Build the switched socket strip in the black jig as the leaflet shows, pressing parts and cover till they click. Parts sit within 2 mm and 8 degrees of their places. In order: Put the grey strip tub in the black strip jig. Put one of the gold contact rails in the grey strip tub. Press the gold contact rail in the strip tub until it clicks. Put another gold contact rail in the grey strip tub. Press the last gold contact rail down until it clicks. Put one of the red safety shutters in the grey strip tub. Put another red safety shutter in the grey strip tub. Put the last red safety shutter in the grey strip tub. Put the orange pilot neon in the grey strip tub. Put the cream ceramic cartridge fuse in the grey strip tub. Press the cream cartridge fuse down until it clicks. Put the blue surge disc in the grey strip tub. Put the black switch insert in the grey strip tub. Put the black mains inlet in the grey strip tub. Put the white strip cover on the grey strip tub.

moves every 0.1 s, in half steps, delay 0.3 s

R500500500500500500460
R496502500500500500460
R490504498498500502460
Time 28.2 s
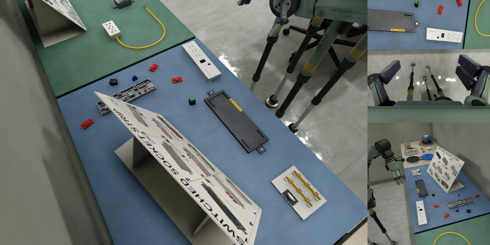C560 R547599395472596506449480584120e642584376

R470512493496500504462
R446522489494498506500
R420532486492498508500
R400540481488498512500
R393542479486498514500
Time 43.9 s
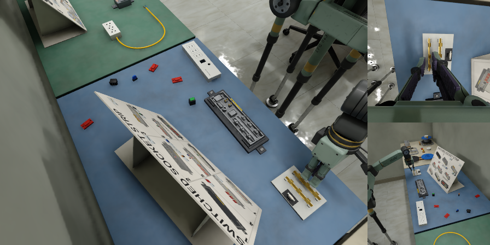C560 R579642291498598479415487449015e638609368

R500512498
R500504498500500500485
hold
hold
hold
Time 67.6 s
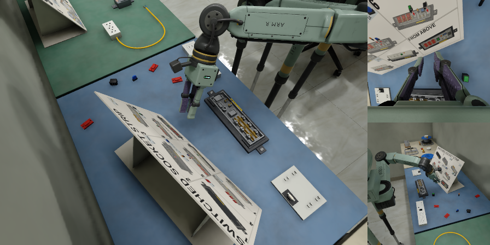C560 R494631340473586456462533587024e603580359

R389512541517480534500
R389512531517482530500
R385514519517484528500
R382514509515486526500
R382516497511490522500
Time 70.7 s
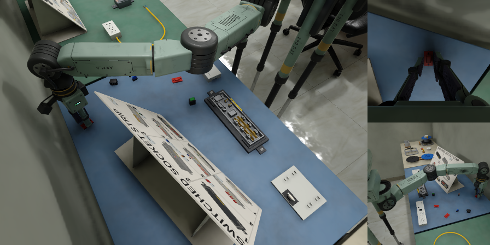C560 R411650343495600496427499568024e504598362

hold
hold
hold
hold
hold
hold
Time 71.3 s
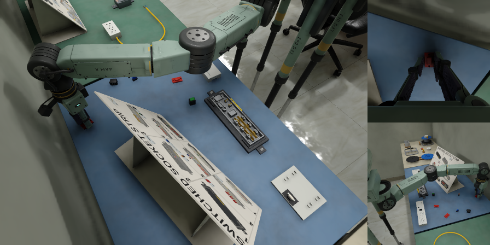C560 R411651343495600495427500568024e502599363

hold
hold
hold
hold
hold
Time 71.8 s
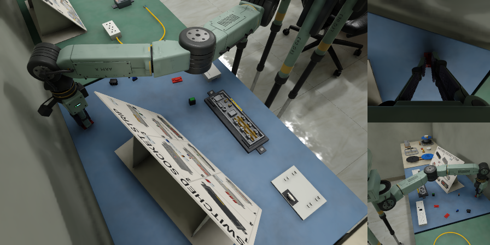C560 R411651343495600495427500568011e502599363

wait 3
R500496500
R500488500
R498470500
R502450502
R522436507
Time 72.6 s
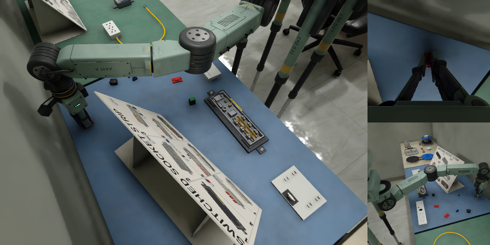C560 R411650343495600495427500568011e502599363

R546432509
R580450516
R605470523502502500500
R621486527502504500500
R621488527502506500500
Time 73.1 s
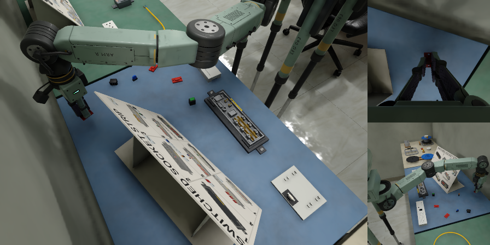C560 R417636344495600494427500568011e507592361

R623490527502506498500
R623492523502508498500
R626494513500510498500e617506479
R624496501500510498500e616510487
R624500485502510498500
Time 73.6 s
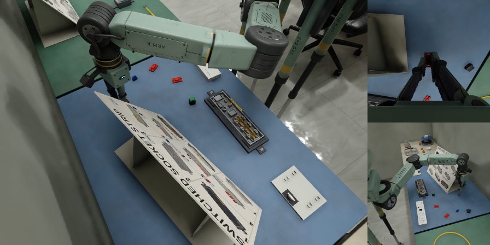C560 R448632351493600494430499571011e538587348

R621504473502510498500
R619504463502512498500
R619506459500512496500
R617506457502510496500e611502531
R617506457502510496500e611494541
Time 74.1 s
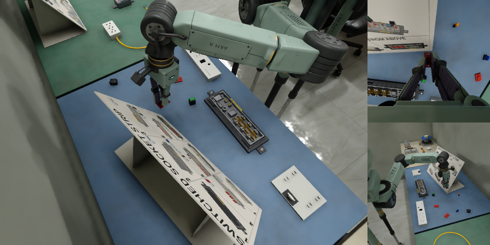C560 R481632348492599494437500577011e570590345

R619506457502508498500e607508545
R619508461502508498500e601522547
R617510463502508498500e595514554
R617510463e588494564
R615512465500504498500e582498566
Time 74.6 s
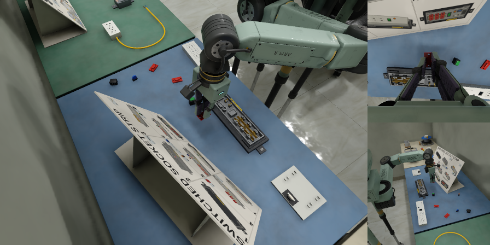C560 R511633337493600495444500583011e600592354

R603512471
R583520478500502498500
R556522485
R528520493
R508512498
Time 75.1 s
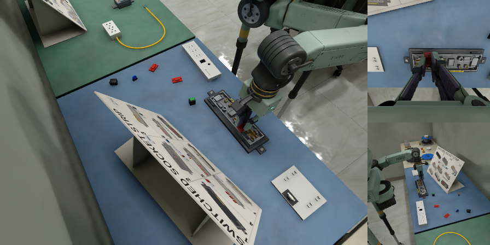C560 R540636329494600496447500585011e622595369

hold
R500502500
hold
hold
hold
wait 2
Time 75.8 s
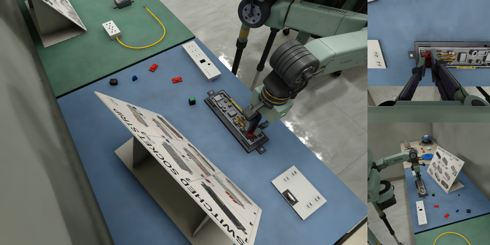C560 R546640328494600496448500585011e626598373

R500502500
hold
R500504500
R500504498
R500506500
R500508500
R500508500
R500508500
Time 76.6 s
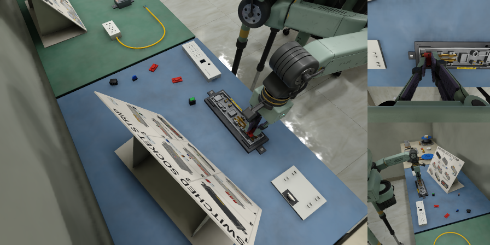C560 R546641327494600496448500585011e627598373

R500508500
R500506500
R500504500
hold
R500502500502500500500
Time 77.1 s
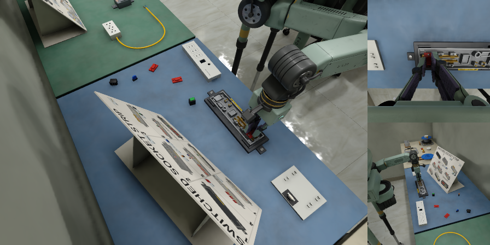C560 R546643327494600496448500585011e627599373

hold
hold
R500502500500500500510
hold
hold
hold
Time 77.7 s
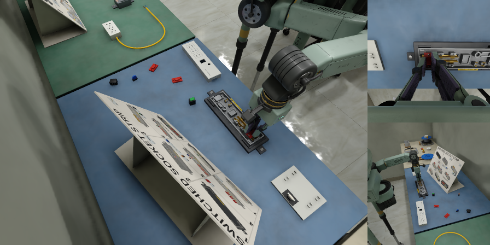C560 R546643327494600497448500585011e627600373

R500498500
R500488500496502500500
R500474498490506500500
R500464498476516497500
R500458498462524497503
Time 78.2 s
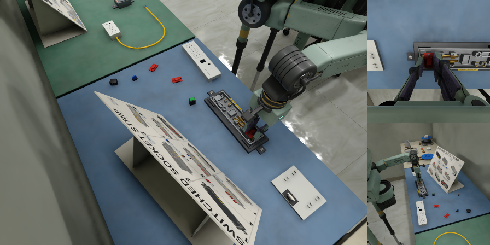C560 R546643327494600497448500585021e627600373

R500462498452530493500
R500470496450530491500
R500482496464522493500
R500490498480512495500
hold
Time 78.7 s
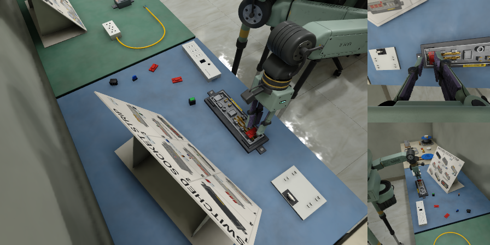C560 R546634327495596473462523590024e630596378

hold
hold
hold
hold
hold
R502502500
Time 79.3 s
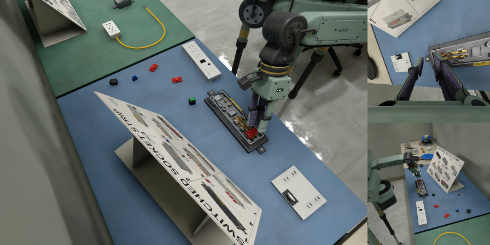C560 R546632326495590457473540587024e633595382

hold
R500500500
hold
B498500500
B490500500
B475500500
B460499500
B450499500
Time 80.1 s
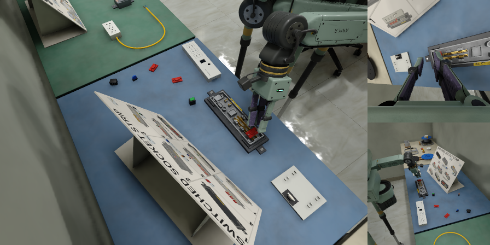C560 R546632326495590457473540587024e633595382

B450499500
B460500500
B477500500
hold
hold
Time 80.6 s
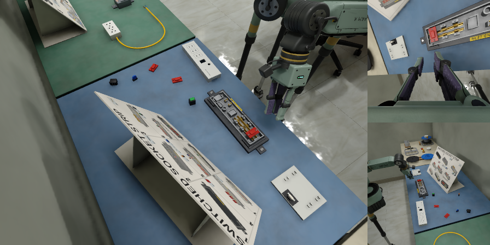C560 R563632338495590457473540587024e649595393

hold
hold
hold
hold
R494502504
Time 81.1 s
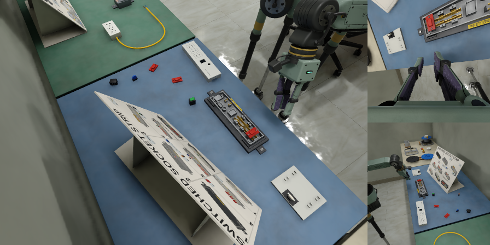C560 R567632340495590457473540587024e654595396

R484502512502500502500
R461506529504502506500
R439510546504502508500
R416514562506502510500
R404516570508504512500
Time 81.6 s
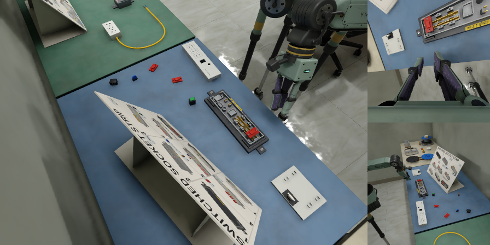C560 R565632342494590457472539588024e654595395

R398516575510504514500
R398516575510504514500
R398516575510504514500
R398518575510504516500
R396516575508504516500
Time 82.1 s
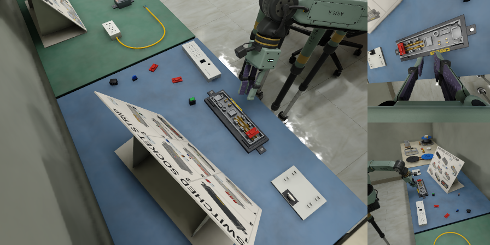C560 R542636359483591463471531591024e643593383

R398516575508504514500
R398516575510504514500
R400516573510504514500
R410516566508504514500
R423512556506504512500
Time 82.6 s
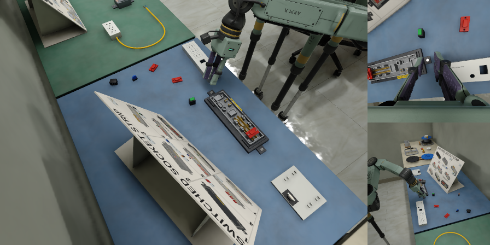C560 R515640379471591470471521593024e621590368

R451506537504502508500
R473504519502502506500
R490502506
hold
hold
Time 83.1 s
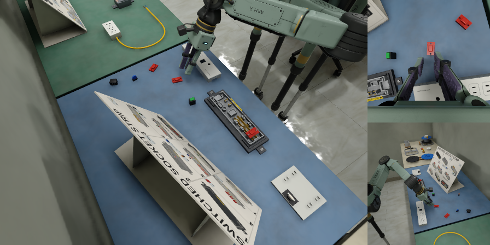C560 R496644393462589476471513595024e597589360

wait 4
R498498498
hold
hold
hold
R496502498504500496500
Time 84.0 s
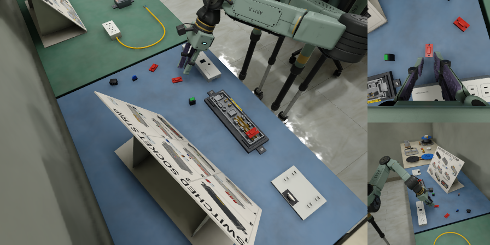C560 R495644393461589476472513595024e596589360

R492504496508500488500
R480508489515500474500
R470512485523500461500
R466520485527500455500e406506494
R468526487525498459500
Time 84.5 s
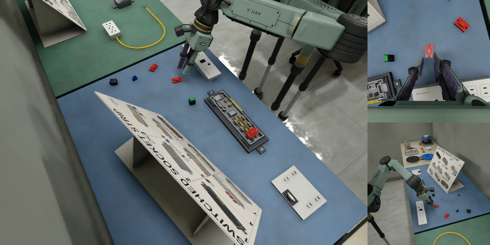C560 R494644393464591479472511595024e594589360

R478528491517498470500
R488524494508500484500
R496514496504500494500
R498506498502500498476
R500502500500500500500
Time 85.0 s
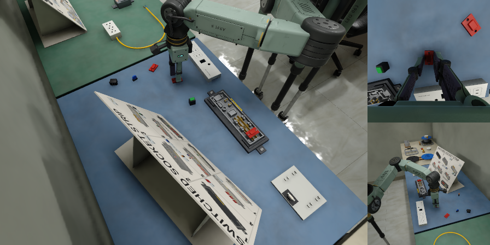C560 R487649389497600498474501596024e573590359

hold
R500500500
hold
hold
hold
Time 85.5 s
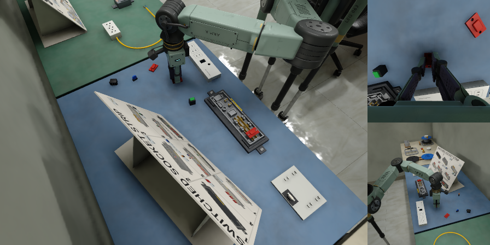C560 R486651389500600501474500597012e571592358

hold
hold
hold
hold
hold
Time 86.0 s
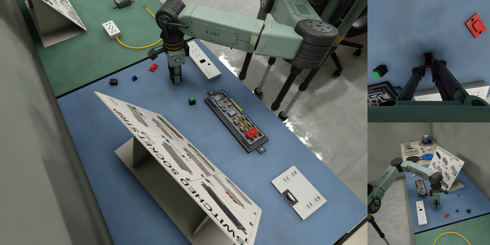C560 R486651389500600500474500597011e571592358

R500490500
R504478496
R516462484500498500500
R531452469500496500500
R551460447500492500500
R572478428500488500500
R582488416500488500500
R588490410500488498500
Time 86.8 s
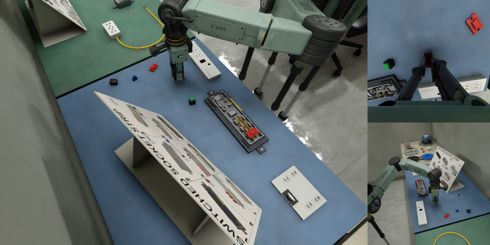C560 R490644386500600500473500596011e576588359

R590492408500488498500
R590492408500486498500
R588492410500486500500
R588492410498488500500e571514522
R588492412498488498500
